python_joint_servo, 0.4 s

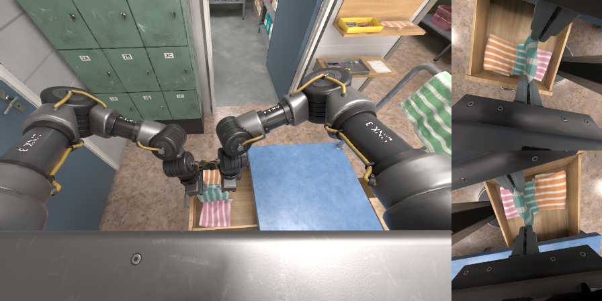R joints 80 0 -112 109 -66 -18 103, 356 1 996, -1 10 -100, 100 6 -1, 3. L joints 75 21 -113 120 -56 -28 94, 351 86 979, 1 -24 -97, -100 -6 1, 3. Torso joints 947. Base. Head 0 58. Camera 119 0 1629, 53 0 -85, 0 -100 0
right.servo_j([1.393, 0.005, -1.954, 1.897, -1.160, -0.307, 1.791])
right.gripper.move(0.003)
left.servo_j([1.305, 0.371, -1.967, 2.093, -0.984, -0.482, 1.639])
left.gripper.move(0.003)
torso.move(0.947)
base.move(0.000, 0.000, 0.000)
head.move(-0.001, 1.013)

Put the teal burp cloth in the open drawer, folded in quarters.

right.servo_j([1.354, -0.010, -1.987, 1.925, -1.143, -0.340, 1.829])
left.servo_j([1.265, 0.353, -2.008, 2.113, -0.958, -0.533, 1.660])
torso.move(0.942)
head.move(0.000, 1.013)
